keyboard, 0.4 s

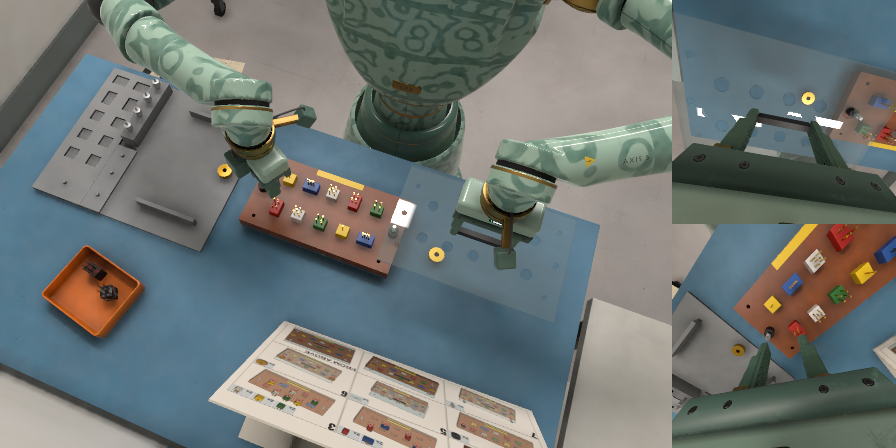R -125 744 392, 0 100 0, 61 0 -79, 40. L 220 733 288, 0 100 0, -93 0 37, 69. Base. Camera 1671, -1 92 39, 100 1 0

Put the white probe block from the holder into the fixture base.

R> a36 w26 q44 L> a87 w30 x10
